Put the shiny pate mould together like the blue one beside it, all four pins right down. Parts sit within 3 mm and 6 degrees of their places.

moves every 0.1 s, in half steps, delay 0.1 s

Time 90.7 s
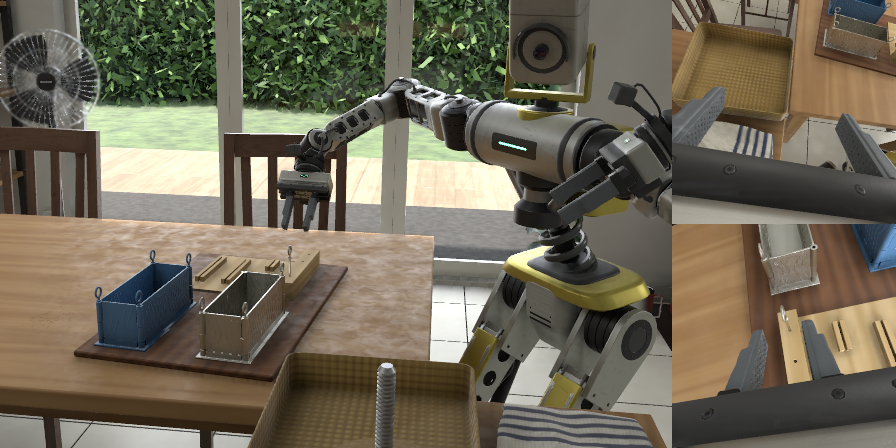C517 R480624648483567427403500523035e542566733 L575570501422562511517504598110e661593506

R497518479
R492528465500500500494
R492534459
R493532464500500500497
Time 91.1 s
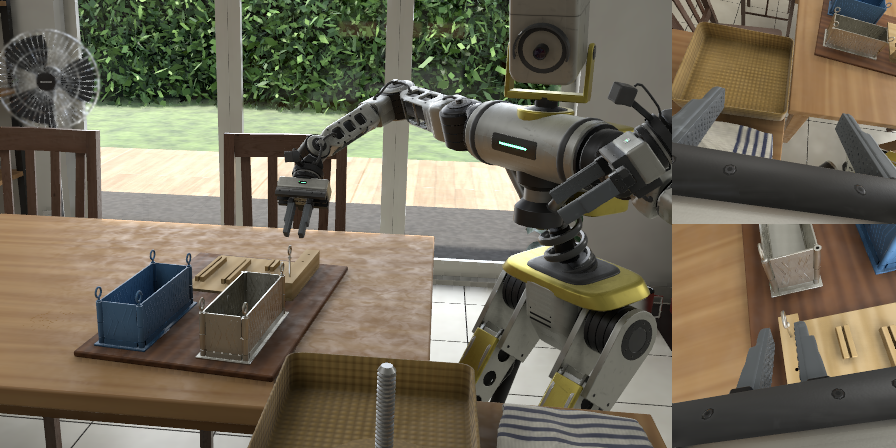C517 R479629643484567427402500522021e536568730 L575570501422562510517504598110e661593506

R495524473
R495516482
R497508492
R497504497
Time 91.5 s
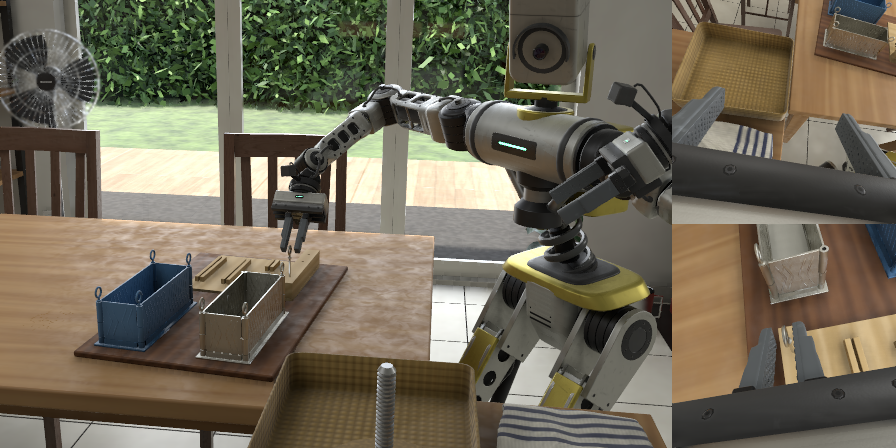C517 R478633638484567427402500522018e532570728 L575570501422562510517504598110e661593506

hold
hold
R503500499500500500482
hold
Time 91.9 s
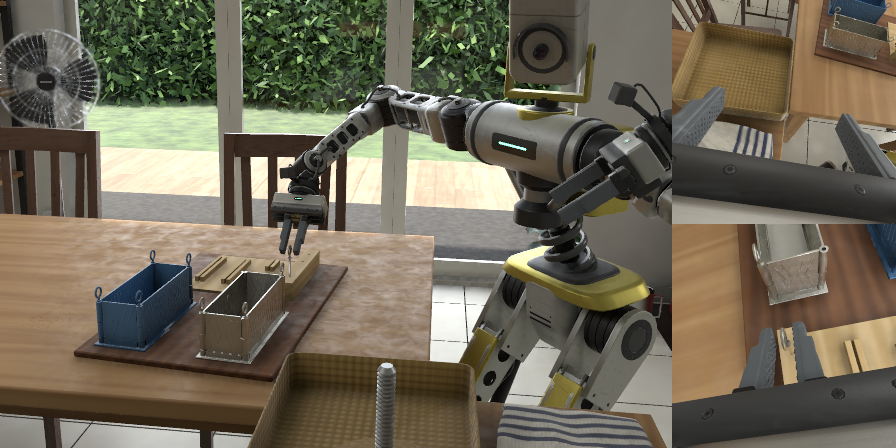C517 R478634637484567427402500522018e531570728 L575570501422562511517504598110e661593506

R500500500
hold
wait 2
R500494500
R500486500
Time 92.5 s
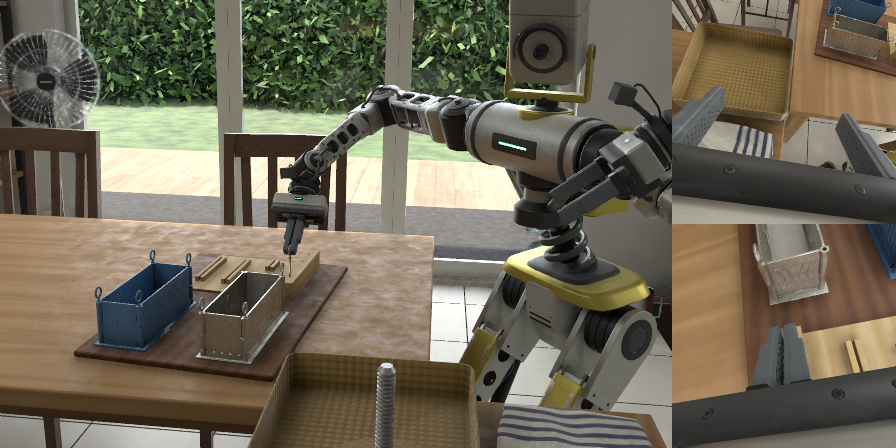C517 R478634637484567427402500522003e531570728 L575570501422562511517504598110e661593506

R500466500
R499446497
R492424488
R483412475
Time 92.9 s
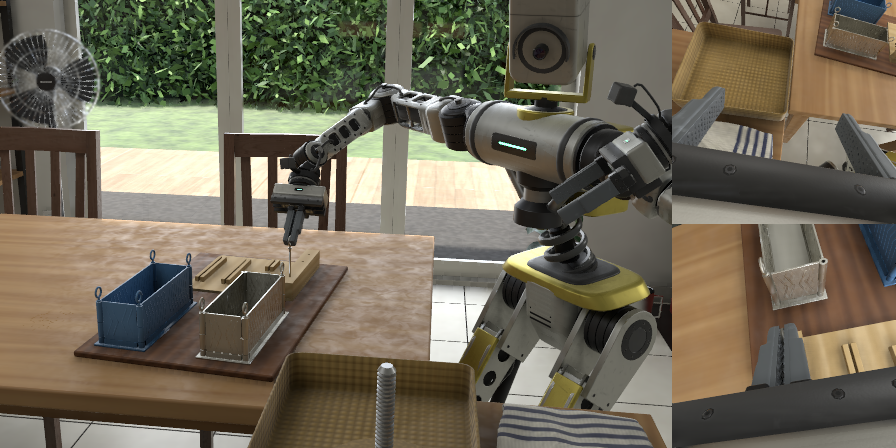C517 R478625637484567427403500522003e533569729 L575570501422562511517504598110e661593506

R470416455499500502500
R460432440
R451458429497502501500
R447482427e429512448
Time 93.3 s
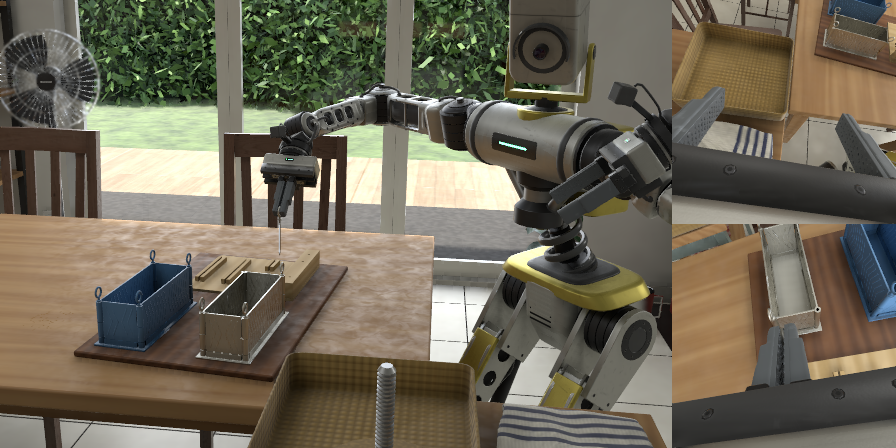C517 R471608626483566427402499522003e523571722 L575570501422562510517504598110e661593506

R458500439e443506452
R468510455
R483516475
R492516490
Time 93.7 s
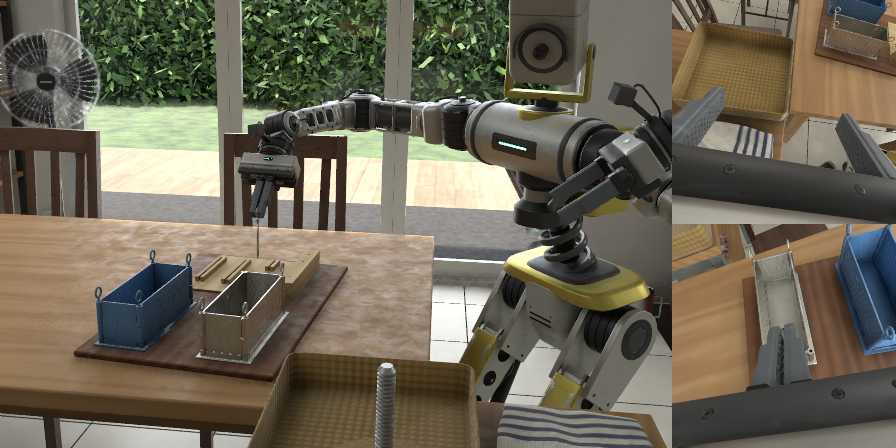C517 R462609614483566427403500523003e513573713 L575570501422562510517504598110e661593506

R496512498
hold
R500502500
hold
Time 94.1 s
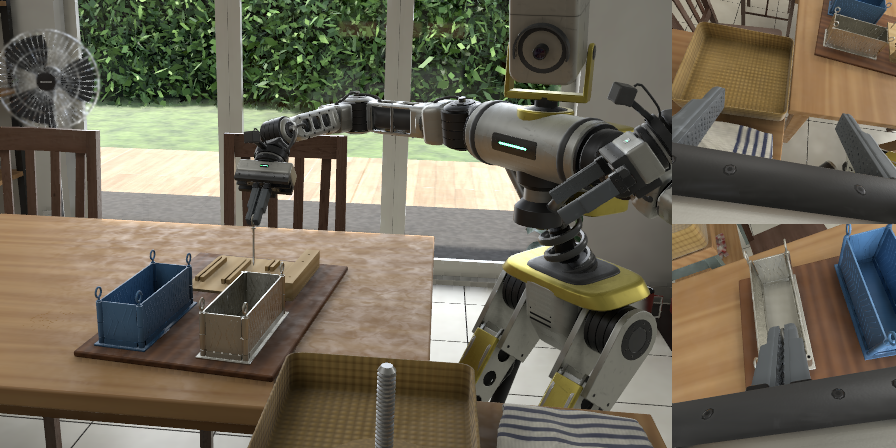C517 R462611614482566427403499523003e513573713 L575570501422562511517504598110e661593506

hold
R497500501
R495502502
R490504502
R490504502
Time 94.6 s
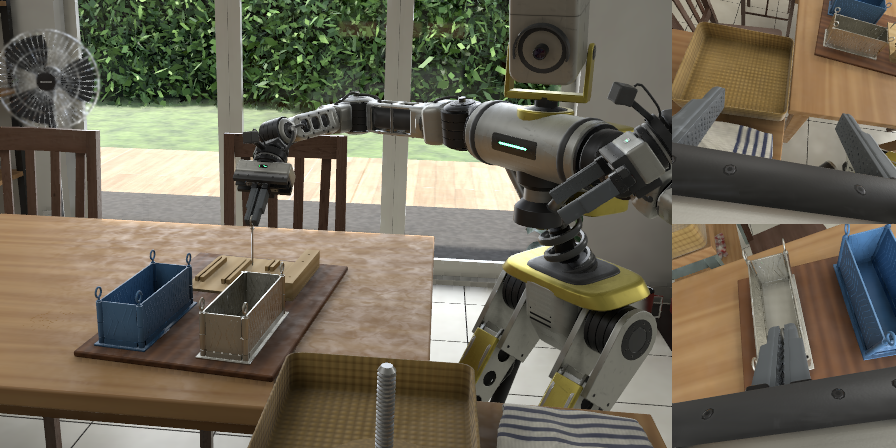C517 R461611614482566427403499523003e513573713 L575570501422562511517504598110e661593506

R490502502
R490502502
R490504502
R490504502
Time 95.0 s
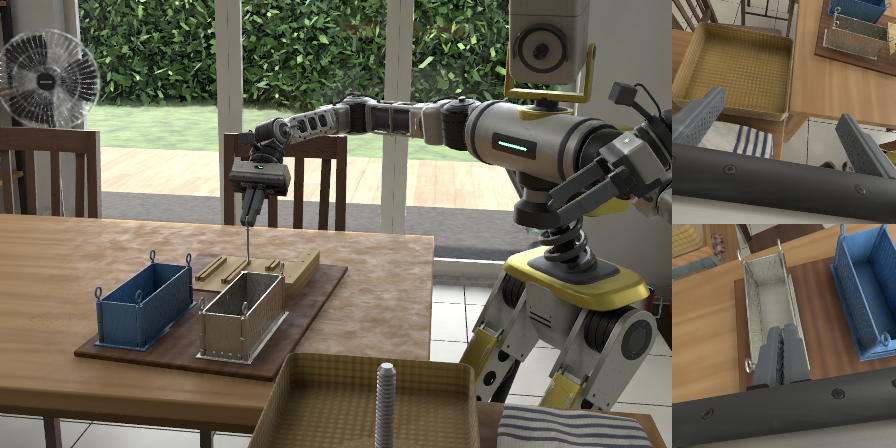C517 R459612614482566427403500523003e512574712 L575570501422562511517504598110e661593506

R490506502
R493508501
R496510500498500499500
R497510501
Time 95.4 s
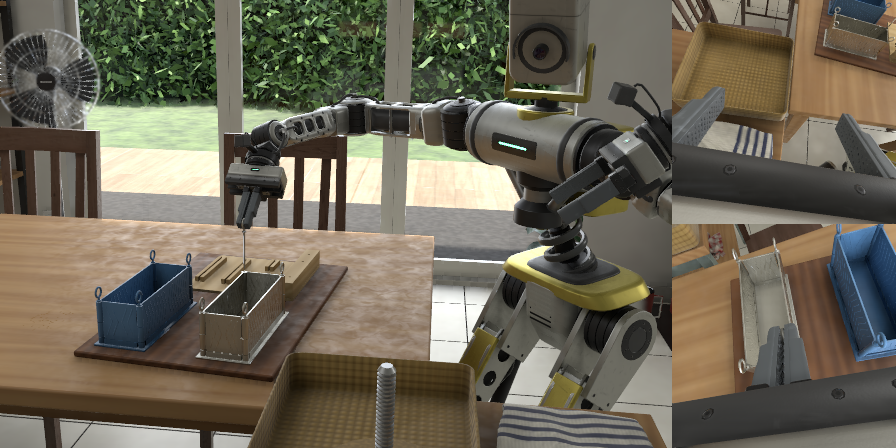C517 R457614615483565426403500523003e512574711 L575570501422562511517504598110e661593506

R500510500
R500512500
R500512500
R500512500
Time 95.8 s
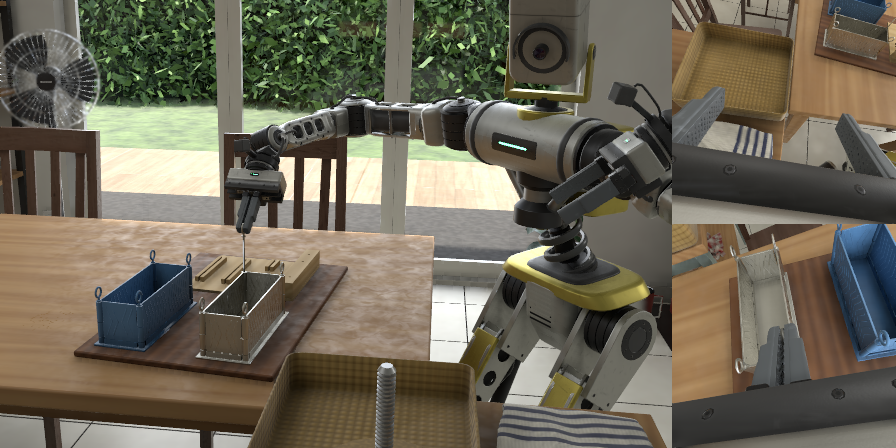C517 R457616615483565426403500523003e512575711 L575570501422562511517504598110e661593506

R500510500
R500510500
R500510500
R500512500
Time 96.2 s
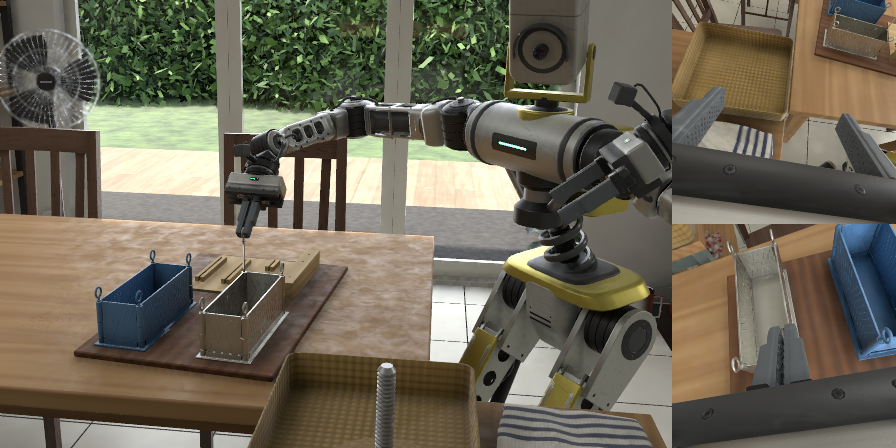C517 R457618615483565426403500523003e512575711 L575570501422562511517504598110e661593506

R500512500
R500512500
R500510500
R500510500
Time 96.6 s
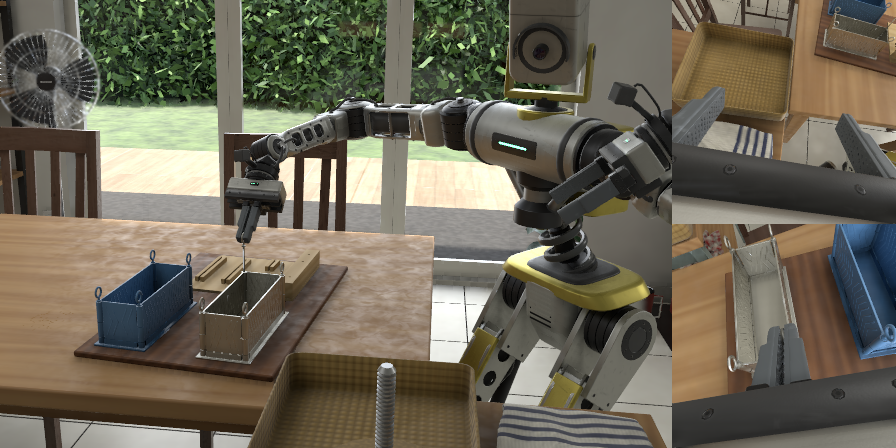C517 R457621615483565426403500523003e512576711 L575570501422562511517504598110e661593506

R500512500
R500512500
R500510500
R500510500
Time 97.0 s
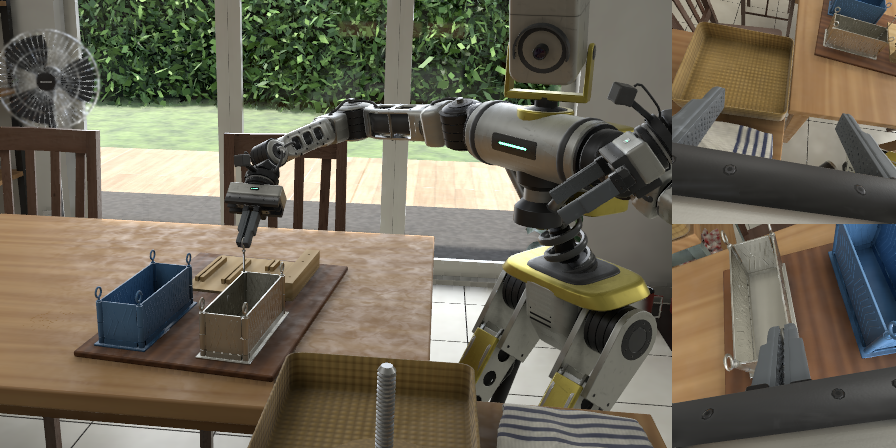C517 R457623615483565426403500523003e511577711 L575570501422562511517504598110e661593506

R500512500
R500512500
R500512500
R499510502
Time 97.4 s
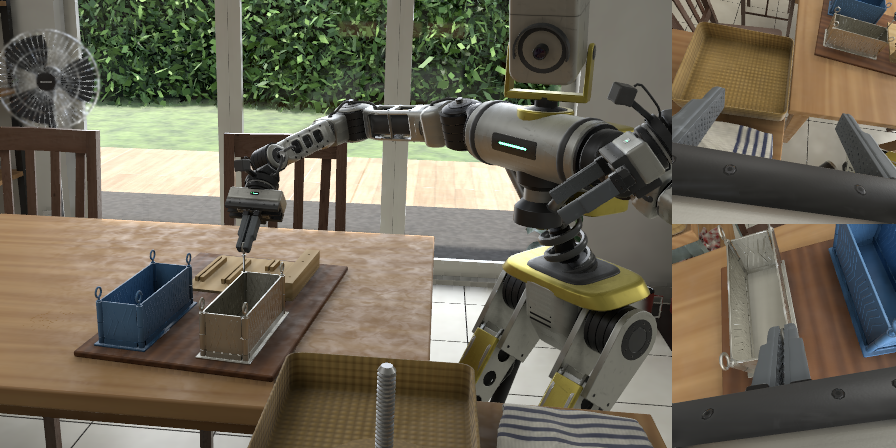C517 R457626615483565426403500523003e511577710 L575570501422562511517504598110e661593506

R499510502
R500510500
R500512500
R502512501
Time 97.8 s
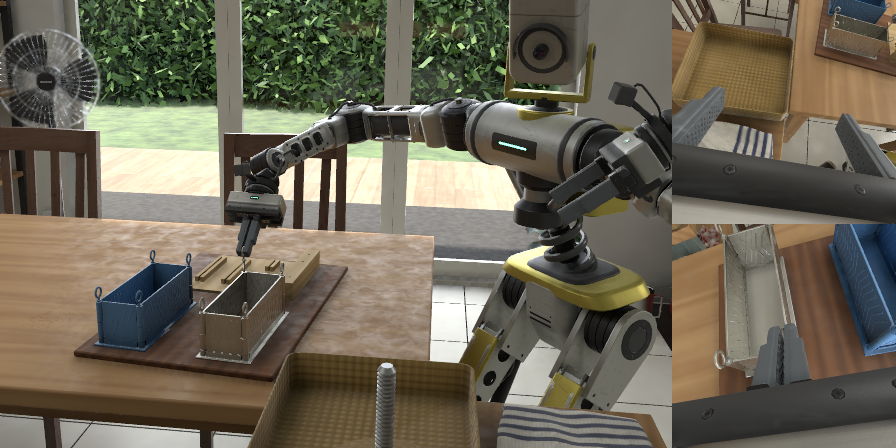C517 R457628615483565426403500523003e511578710 L575570501422562511517504598110e661593506

R502512501
R500510500
R500510500
R500510500
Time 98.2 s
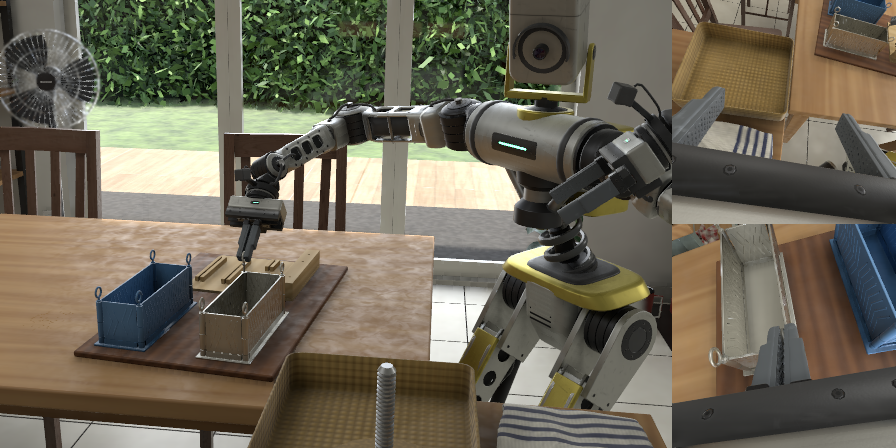C517 R457630615483565426403500523003e511579710 L575570501422562511517504598110e661593506

R500512500
R500512500
R500512500
R500510500
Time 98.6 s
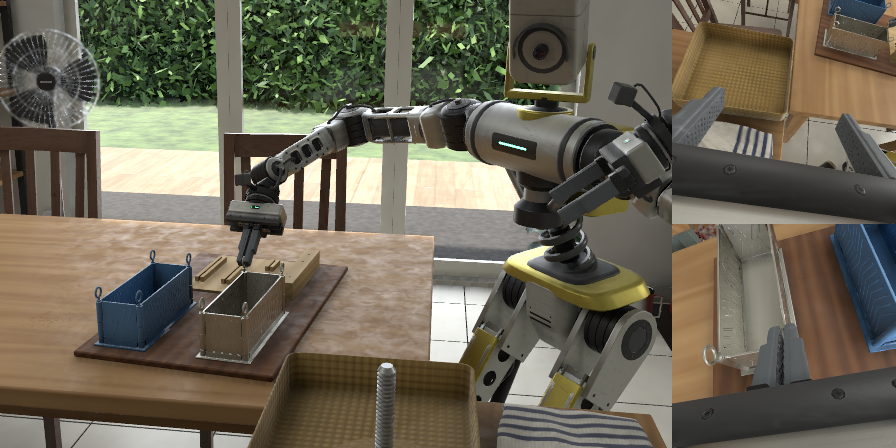C517 R457633615483565426403500523003e511580710 L575570501422562511517504598110e661593506

R500508500
hold
R500504500
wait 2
R500500500
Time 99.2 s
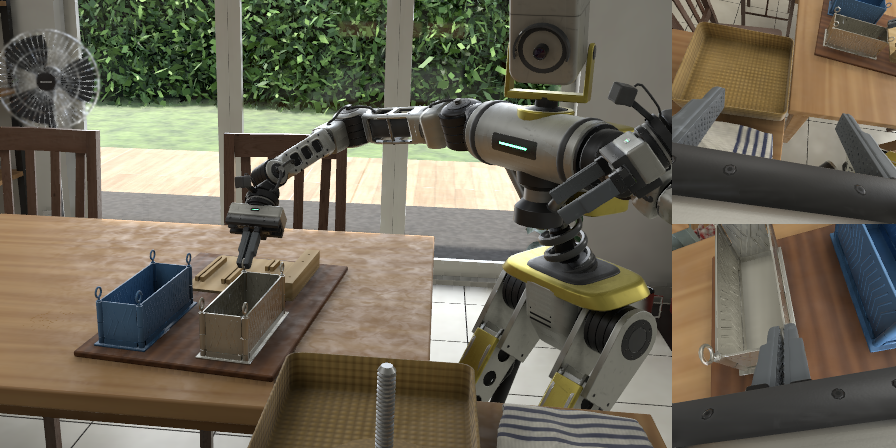C517 R457633615483565426403500523003e511580710 L575570501422562511517504598110e661593506

hold
hold
hold
R500500500500500500532
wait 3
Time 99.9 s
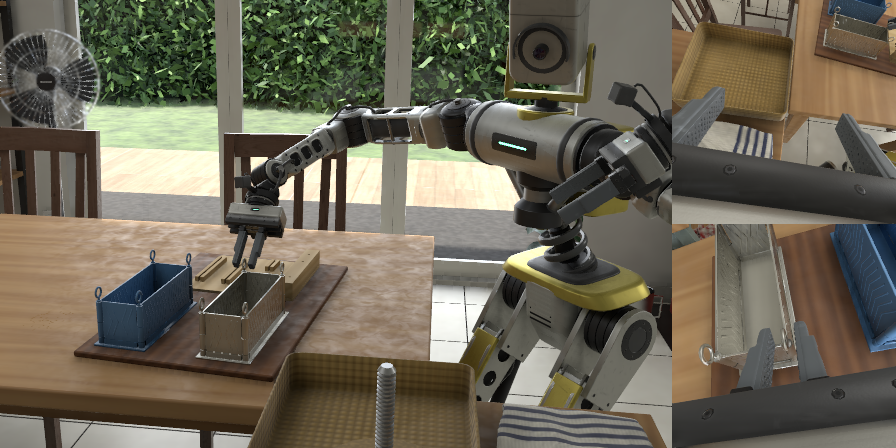C517 R457633615483565426403500523035e511580710 L575570501422562511517504598110e661593506

hold
R501498503
R503490508
R504474520
R508458535500500500507
